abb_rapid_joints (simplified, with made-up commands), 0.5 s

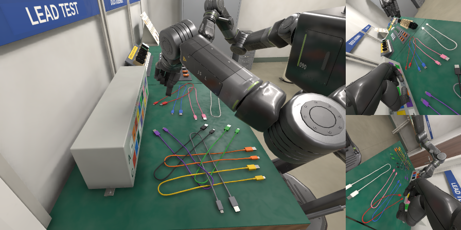R joints 39 62 1 117 101 -92 -57, 411 -305 193, 40 0 -92, 2 100 1, 10, tips 18 29 106, 17 64 108, 6 44 74, -10 40 66, -21 39 60. L joints 84 23 -61 80 88 -73 -45, 572 16 151, 25 -3 -97, 3 100 -2, 5, tips 17 -32 106, 18 -62 108, 6 -43 75, -10 -40 67, -21 -39 60. Torso joints 221. Base. Camera 567 561 431, -2 -83 -56, -100 3 -2
T_ROB_R: MoveAbsJ [38.8,61.9,1.1,117.4,101.4,-92.5,-56.8], v10, fine, tool0;
T_ROB_R: g_MoveTo 9.9;
T_ROB_R: Set_thumb [17.7,29.1,106.0];
T_ROB_R: Set_index [17.5,64.4,108.1];
T_ROB_R: Set_middle [6.2,43.5,74.2];
T_ROB_R: Set_ring [-9.9,40.0,66.1];
T_ROB_R: Set_little [-21.5,39.0,59.8];
T_ROB_L: MoveAbsJ [83.6,22.9,-60.7,80.1,88.4,-73.5,-44.6], v10, fine, tool0;
T_ROB_L: g_MoveTo 5.4;
T_ROB_L: Set_thumb [17.4,-32.1,106.3];
T_ROB_L: Set_index [17.9,-61.5,108.0];
T_ROB_L: Set_middle [6.4,-43.5,74.5];
T_ROB_L: Set_ring [-9.9,-40.0,66.6];
T_ROB_L: Set_little [-20.9,-38.9,59.8];
Set_torso [221.3];
Set_base [0.0,0.0,0.0];

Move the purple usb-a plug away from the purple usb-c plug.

T_ROB_R: MoveAbsJ [39.3,61.4,0.1,117.4,101.1,-92.6,-57.8], v10, fine, tool0;
T_ROB_R: g_MoveTo 10.0;
T_ROB_R: Set_thumb [17.6,28.9,106.0];
T_ROB_R: Set_index [17.6,65.2,107.7];
T_ROB_R: Set_middle [6.1,43.3,74.7];
T_ROB_R: Set_ring [-10.7,40.0,66.2];
T_ROB_R: Set_little [-21.8,39.0,59.8];
T_ROB_L: MoveAbsJ [81.3,20.6,-59.2,66.7,98.9,-79.6,-77.8], v150, fine, tool0;
T_ROB_L: g_MoveTo 5.5;
T_ROB_L: Set_thumb [17.4,-32.0,106.3];
T_ROB_L: Set_index [17.8,-61.7,108.1];
T_ROB_L: Set_middle [6.3,-44.2,74.1];
T_ROB_L: Set_ring [-10.7,-40.1,66.2];
T_ROB_L: Set_little [-20.5,-39.0,59.8];
Set_base [-0.1,0.2,0.0];
